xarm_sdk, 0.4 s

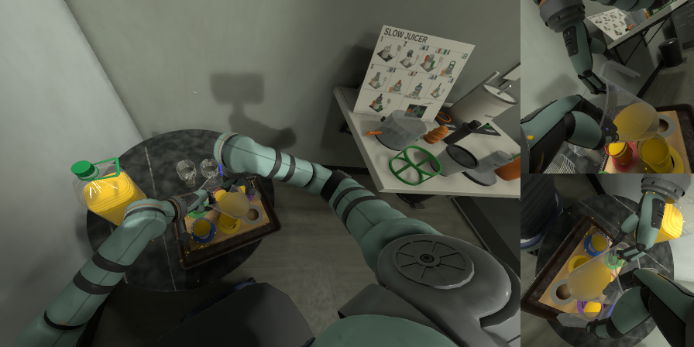R 470 -184 682, -9 -62 -78, 36 71 -61, 45, tips 13 11 105, 17 68 105, 3 69 106. L 466 -77 630, -9 -36 -93, -59 77 -24, 0, tips 12 -35 104, 17 -45 105, 1 -46 105. Base. Head -29 39. Camera 245 -42 1171, 42 -37 -83, -45 -88 17
right.set_servo_cartesian([469.5, -183.6, 681.8, -142.0, 9.3, 160.0])
right.set_gripper_position(478)
right.move_thumb(12.9, 10.7, 104.6)
right.move_index(17.3, 67.9, 105.4)
right.move_middle(3.5, 69.4, 105.8)
left.set_servo_cartesian([465.6, -77.3, 630.2, -165.8, -16.4, -146.7])
left.set_gripper_position(0)
left.move_thumb(12.4, -35.3, 104.1)
left.move_index(17.0, -44.9, 104.8)
left.move_middle(1.5, -46.4, 105.1)
base.move(0.0, 0.0, 0.0)
head.move(-28.5, 39.0)

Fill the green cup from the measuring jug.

right.set_servo_cartesian([482.3, -172.7, 688.8, -132.7, 8.4, 161.0])
right.set_gripper_position(324)
right.move_thumb(16.8, 42.9, 95.7)
right.move_index(16.6, 46.6, 101.3)
right.move_middle(3.4, 57.0, 103.0)
left.set_servo_cartesian([474.1, -75.3, 621.7, -160.7, -24.9, -148.5])
left.move_thumb(17.1, -63.4, 88.5)
left.move_index(16.0, -26.9, 95.8)
left.move_middle(4.0, -35.8, 99.5)
head.move(-28.3, 39.0)
